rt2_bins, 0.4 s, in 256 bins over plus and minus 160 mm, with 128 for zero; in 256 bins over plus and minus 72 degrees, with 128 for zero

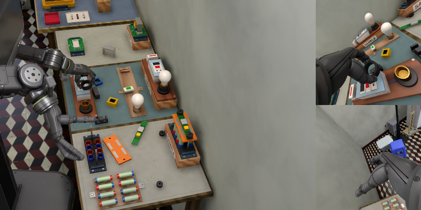R 424 -430 529, 92 0 -39, -19 -88 -44, 81, tips 13 -10 103, 18 89 104, 3 90 105, -11 90 102, -24 88 86. L 312 227 102, 15 4 -99, -87 -46 -15, 40, tips 12 -11 104, 20 -65 105, 5 -64 105, -8 -35 47, -18 -36 43. Base. Camera 565 -1099 1339, 3 70 -71, 100 2 6

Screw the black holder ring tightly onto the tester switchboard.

0 128 128 128 128 128 128 0 128 128 128 128 128 128 128 128 128 128 128 128 128 128 128 130 92 113 127 138 126 173 128 128 128 128 128 128 128 128 128 128 128 128 128 128 128 128 128 128
